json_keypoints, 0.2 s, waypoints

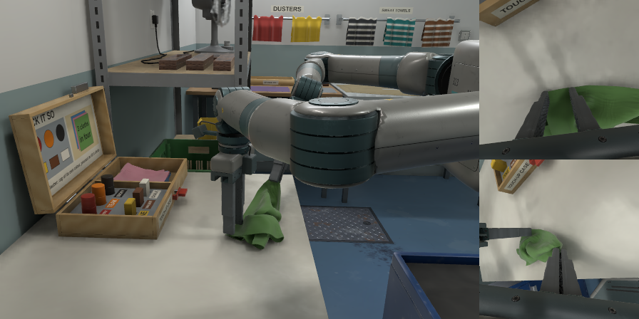R 526 -64 69, 30 57 -76, -36 -67 -65, 2. L 616 104 23, 0 0 -100, -28 -96 0, 39. Base. Camera 547 898 426, 7 -95 -31, -100 -8 1
{"right": {"points": [490.3, -132.5, 160.4, 530.1, -56.5, 75.7, 522.2, -71.3, 61.6]}, "left": {"points": [616.8, 104.5, 142.5, 608.2, 76.3, 22.6, 624.8, 132.5, 22.5]}, "base": [0.0, 0.0, 0.000]}

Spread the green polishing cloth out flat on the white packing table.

{"right": {"points": [490.3, -132.3, 160.5, 530.2, -56.1, 76.1, 522.0, -71.6, 61.3]}, "left": {"points": [616.7, 104.5, 141.1, 608.3, 76.2, 21.2, 624.9, 132.4, 21.1]}}
